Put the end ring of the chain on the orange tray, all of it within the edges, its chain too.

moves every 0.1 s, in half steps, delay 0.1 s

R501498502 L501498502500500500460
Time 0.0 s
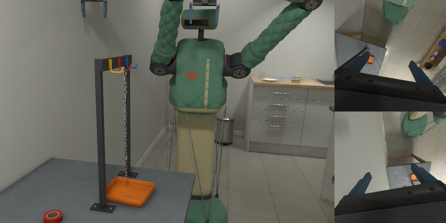C514 R398471676500600500599500490110e507438621 L543479617500600500599500489110e666445616

L504500498501498502460
L506506490505496504460
L511518474511492508460
L517528455516488512472
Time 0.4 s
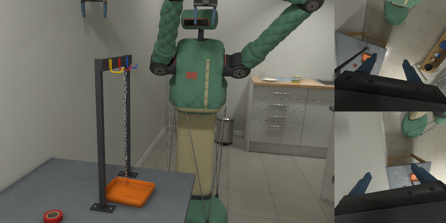C514 R398471676500600500599500490110e508438621 L543480615498600502600502491061e667447616

L518536440523482517500e543566470
L519540433524480519500e544568472
L512540433524478519500e539570470
L504540432525476521500e533572469
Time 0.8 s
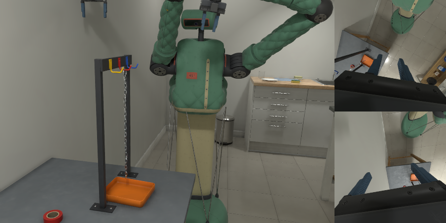C514 R399471675500600500599500490110e507439621 L547488602485597517599514505044e676458611

L496538434526476520500e524568469
L490534435524476519500e515562469
L479534434524476519500e508558468
L471532436524476519500
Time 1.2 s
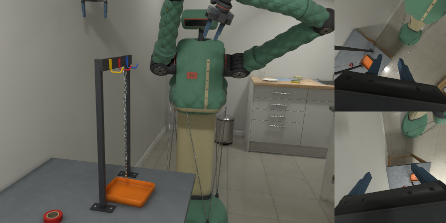C514 R399470676500600500599500490110e507438622 L546496587467590530593525526044e682471606

L462530437523474517500
L453528437523472517500
L442526438522472520500e475546461
L434524440521474518500e468540461
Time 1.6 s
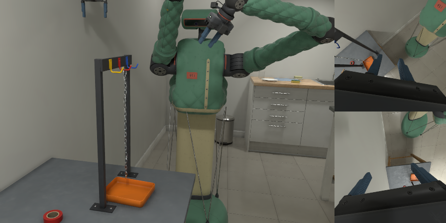C514 R399470676500600500599500490110e507438622 L538503573450579537583530547044e681481600

L425522440523474517500e457538457
L419520441523472517500e451540456
L413522442523472517500e446542454
L408520443523472517500e441542454
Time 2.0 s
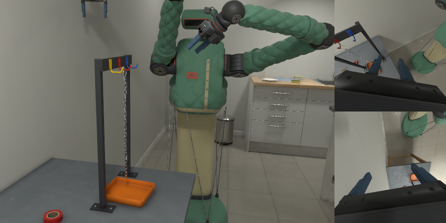C514 R399471676500600500599500490110e507438622 L523508560434565538568530567044e674488592

L405522442523472517500e434546453
L404522440523472517500e433550454
L406522439525474516500e432550457
L409522440525474516500
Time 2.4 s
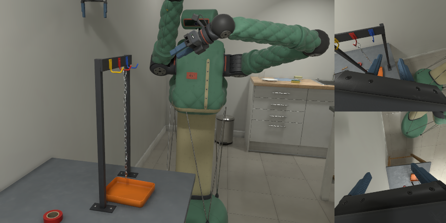C514 R399471676500600500599500490110e507438622 L504513547420550534550524583044e663496584

L411526436526474515500
L416526436526474515500
L423526437526476515500
L433524443524478515500e433556472
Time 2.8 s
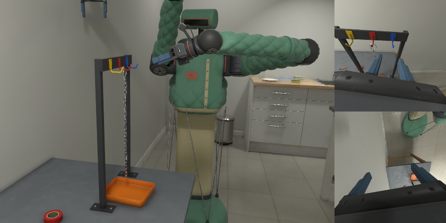C514 R398471676500600500599500490110e507438622 L486519533410535527532511594044e650505576

L451518456519482510500
L469510471513488507500
L486500487506492503500
L495498498
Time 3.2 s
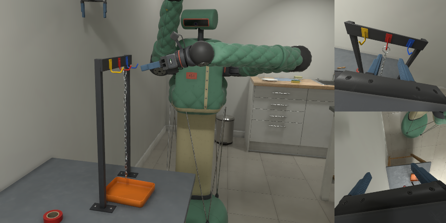C514 R398471676500600500599500490110e507438622 L477524523406526521522500598044e641513573

hold
hold
hold
hold
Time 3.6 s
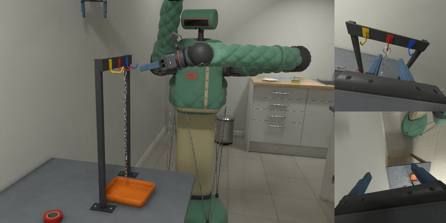C514 R398471676500600500599500490110e507438622 L476524523406526520521500598044e640513573

hold
L505494504
hold
hold
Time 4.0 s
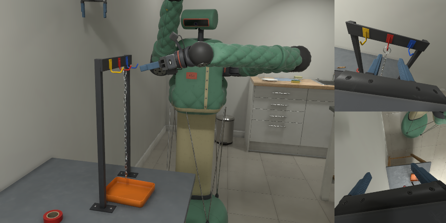C514 R398471676500600500599500490110e507438622 L477523523406526520521500598044e640513573

hold
hold
L493498504
L483502502
L467506502501502502500
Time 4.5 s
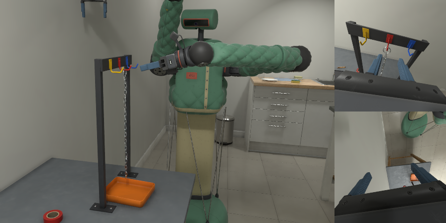C514 R398471676500600500599500490110e507438622 L476523523406526520521500598044e640513573

L454510499
L447514503500502500500
L448512505
L455510508
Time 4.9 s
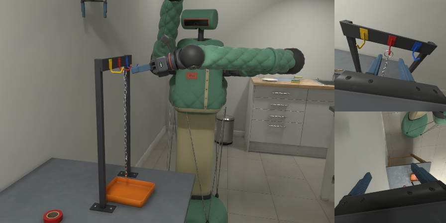C514 R398471676500600500599500490110e507438622 L467526523406526521522500598044e631516571

L462508509
L470504512
L481502508e471512497
Le478512496
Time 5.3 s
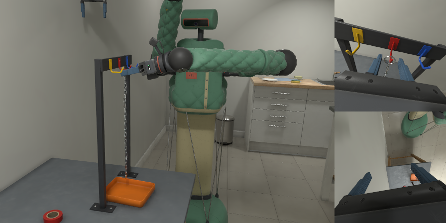C514 R398471676500600500599500490110e507438622 L458528524406526522522500597044e624517570

hold
hold
hold
L502496504500500500497
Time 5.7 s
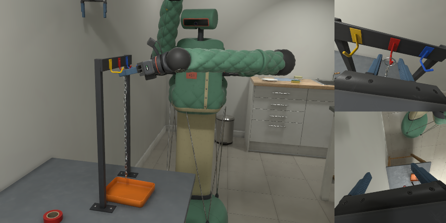C514 R398471676500600500599500490110e507438622 L457529524406526521522500598044e623517570

hold
hold
L504496503498500501497
hold
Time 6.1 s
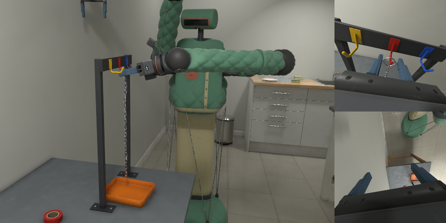C514 R398471676500600500599500490110e507438622 L457529525406526522522500598038e622517570

L504496503500500500497
hold
L501496502500500500497
hold
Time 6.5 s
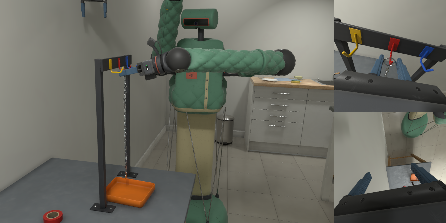C514 R398471676500600500599500490110e507438622 L457529525406526521522500598032e623517570

L504496503501500502497
hold
hold
hold
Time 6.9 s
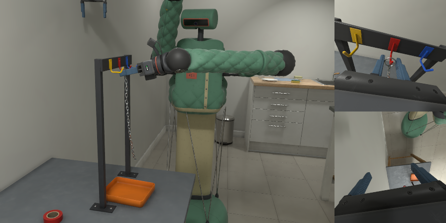C514 R398471676500600500599500490110e507438622 L457529525406525522522500598031e623518569

hold
hold
hold
L502496504
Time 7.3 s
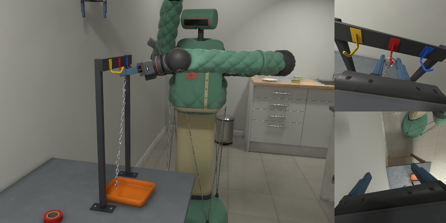C514 R398471676500600500599500490110e507438622 L457529524406525522522500598031e623518569

hold
hold
hold
hold
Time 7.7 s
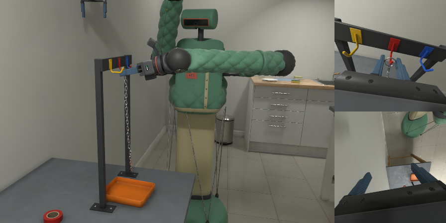C514 R398471676500600500599500490110e507438622 L457529525406525522522500598031e623518569

L505492504499500498493
L508486502497500495500
L512482501497498490500
L513484500497498486500
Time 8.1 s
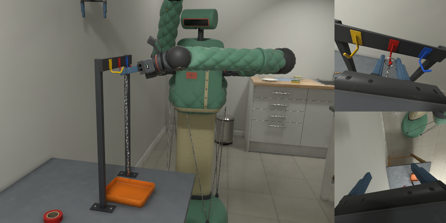C514 R398471676500600500599500490110e507438622 L458528524406528521522500598030e623515570

L518482500496500480500e483440511
L522484499494500476500
L528484497495500478500
L530484497495500482500
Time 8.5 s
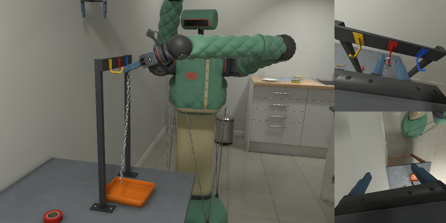C514 R398471676500600500599500490110e507438622 L461525524411542520521500598030e622502572

L534486495496500488500
L536484495498500492500
L529486496
L520490499
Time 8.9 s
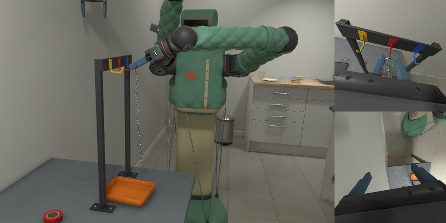C514 R398471676500600500599500490110e508438622 L467522522415549519521500598030e625494575

L510496502499500498500
hold
hold
hold
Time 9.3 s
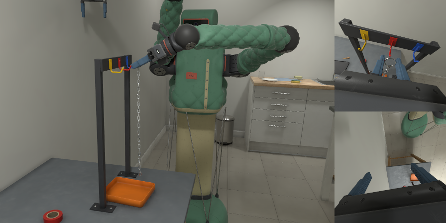C514 R398471676500600500599500490110e507438622 L469522522415550519521500598030e626493575

hold
hold
hold
hold
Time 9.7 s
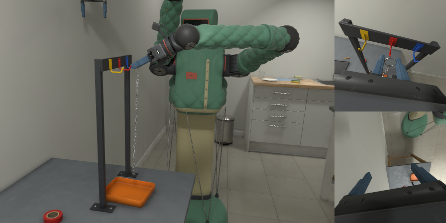C514 R398471676500600500599500490110e507438622 L469522522415550518521500598030e626493575

hold
hold
hold
hold
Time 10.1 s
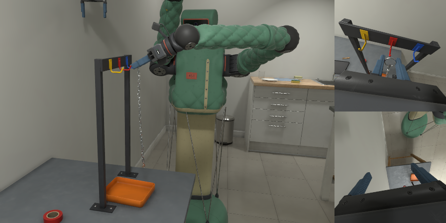C514 R398471676500600500599500490110e507438622 L469522522415550518521500598030e626493575

hold
hold
hold
hold
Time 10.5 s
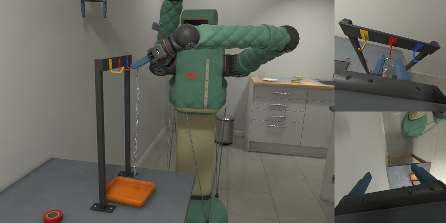C514 R398471676500600500599500490110e507438622 L469522522415550518521500598030e626493575

hold
hold
hold
hold
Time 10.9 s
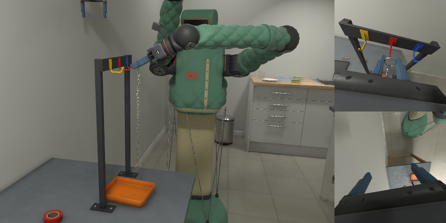C514 R398471676500600500599500490110e507438622 L469522522415550518521500598030e626493575

hold
hold
hold
hold
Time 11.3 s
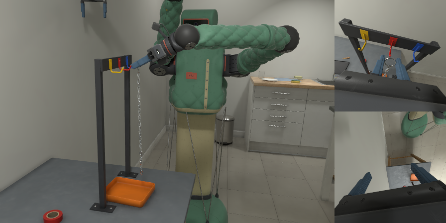C514 R398471676500600500599500490110e507438622 L469522522415550518521500598030e626493575

hold
hold
hold
hold
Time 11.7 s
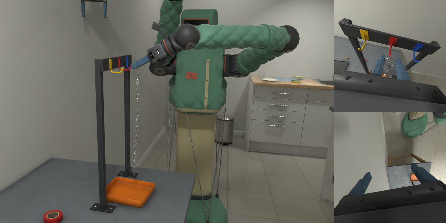C514 R398471676500600500599500490110e507438622 L469522522415550518521500598030e626493575

hold
hold
hold
hold
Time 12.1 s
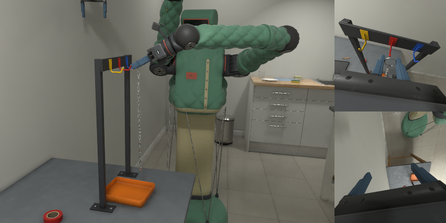C514 R398471676500600500599500490110e507438622 L469522522415550518521500598030e626493575

hold
hold
hold
hold
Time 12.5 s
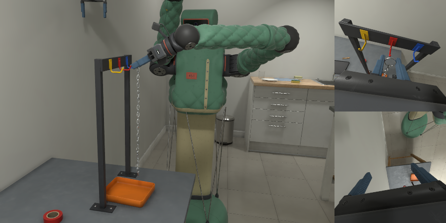C514 R398471676500600500599500490110e507438622 L469522522415550518521500598030e626493575

hold
hold
hold
hold
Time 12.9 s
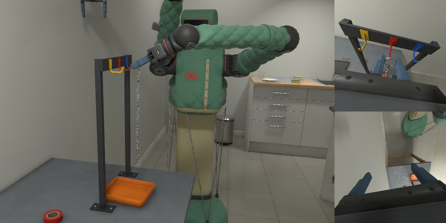C514 R398471676500600500599500490110e507438622 L469522522415550518521500598030e626493575

hold
hold
hold
hold
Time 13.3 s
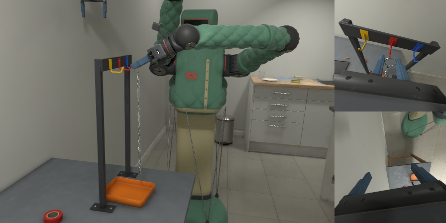C514 R398471676500600500599500490110e507438622 L469522522415550518521500598030e626493575

hold
hold
hold
hold
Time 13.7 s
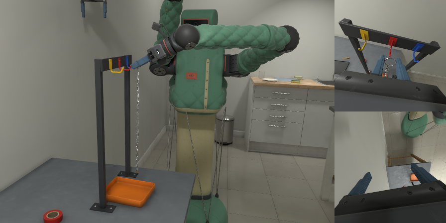C514 R398471676500600500599500490110e507438622 L469522522415550518521500598030e626493575

hold
hold
hold
hold
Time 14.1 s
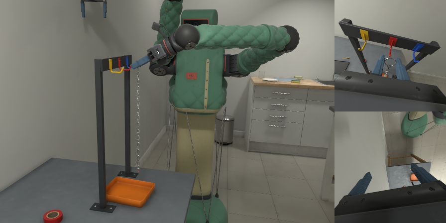C514 R398471676500600500599500490110e507438622 L469522522415550518521500598030e626493575

L503504501
L502514499
L499530498
L495540496e480534488
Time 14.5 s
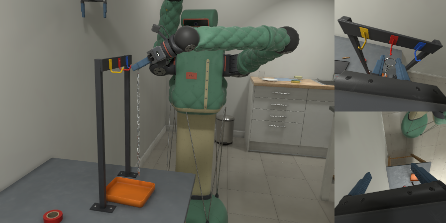C514 R398471676500600500599500490110e507438622 L469524522415550518521500598030e626494575

L494544492
L493538488501500502500
L492528484500500504500
L491520480501500506500
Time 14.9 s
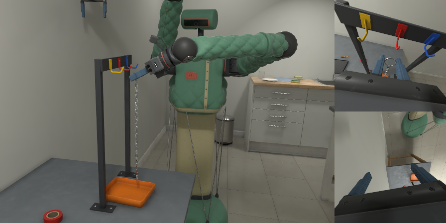C514 R398471676500600500599500490110e507438622 L467534519415549519522500598030e624499573

L492520481
L496534488
L500552496
L503572501e485550490
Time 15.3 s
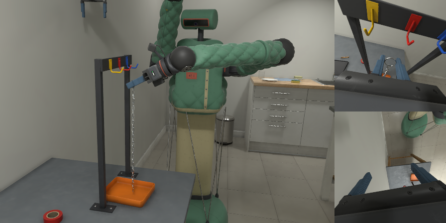C514 R398471676500600500599500490110e507438622 L465540515414547519522500598030e621506571

L503588501499500498500e484554491
L503594501498500496500
L501594502498500496500
L500598504500500496500
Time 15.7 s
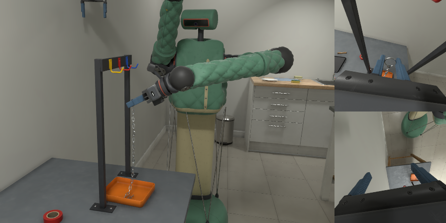C514 R398471676500600500599500490110e507438622 L465559515415549519522500598030e620514570

L500602504497500490500
L502602504495500482500e459532495
L500606504495500478500e449518498
L499606503495498478500e444520498
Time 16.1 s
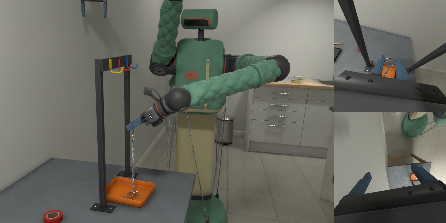C514 R398471676500600500599500490110e507438622 L464581515419556518522500598030e617523569

L499610503494498476500e438522499
L501608502494500476500e437522502
L500610504494500476500
L501608502494500476500
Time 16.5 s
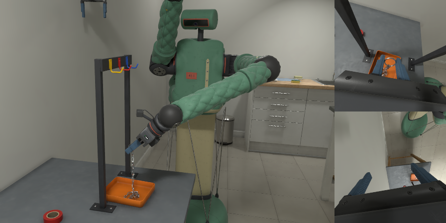C514 R398471676500600500599500490110e507438622 L464605515430569516522500598030e607524569

L499606503494500476500
L499598503494500476500
L493582504494498480500
L485566506494498485500
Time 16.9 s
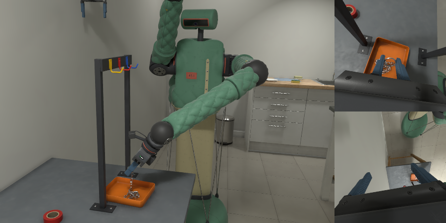C514 R398471676500600500599500490110e508438622 L463627515442581513522499598030e595529569

L475552509496500488500e428538514
L465540512497500490500
L459532513
L461528512497500495500
